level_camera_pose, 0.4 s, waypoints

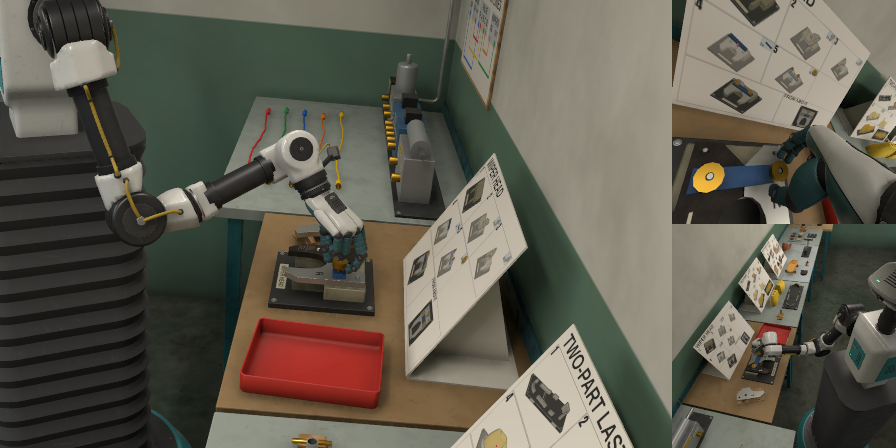R 66 681 1293, 0 100 2, 84 1 -54, 36, tips 15 21 125, 24 72 126, 7 72 125, -10 40 66, -22 39 60. Base. Camera 764, 4 42 90, 100 -9 0
R517670573500600502584501446036t500500500i500500500m500500500r500500500l500500500 B500500500

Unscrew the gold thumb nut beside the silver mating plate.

R517671574500600501535501406023t500504500i500490500m500491500r500500501
